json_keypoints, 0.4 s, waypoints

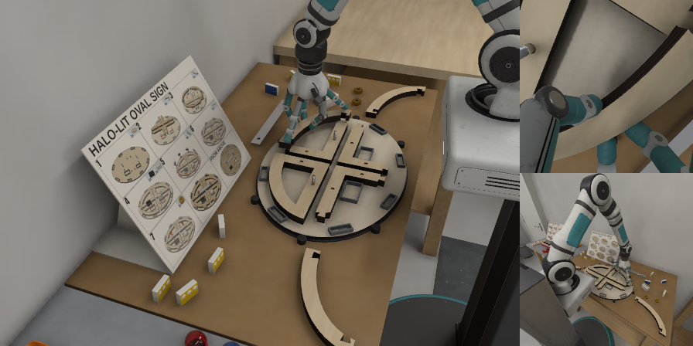R 483 -171 55, 0 -1 -100, 86 -51 1, 30, tips 0 -19 146, 113 -36 129, 15 20 147, -14 20 147, -113 -36 129. Base. Camera 281 1014 786, 21 -77 -60, -96 -26 -1
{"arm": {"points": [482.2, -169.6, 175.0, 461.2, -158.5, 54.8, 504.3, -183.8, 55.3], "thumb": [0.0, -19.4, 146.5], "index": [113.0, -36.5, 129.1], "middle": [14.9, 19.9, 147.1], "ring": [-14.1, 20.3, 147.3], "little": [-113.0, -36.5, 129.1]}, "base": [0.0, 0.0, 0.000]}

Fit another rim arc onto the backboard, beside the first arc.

{"arm": {"points": [482.0, -169.0, 165.0, 467.3, -162.2, 44.8, 497.7, -179.9, 45.2], "thumb": [0.0, -8.7, 140.8], "index": [113.1, -36.4, 129.2], "middle": [12.4, 12.0, 143.9], "ring": [-11.6, 12.8, 144.3], "little": [-113.1, -36.4, 129.2]}, "base": [0.1, 0.0, 0.000]}
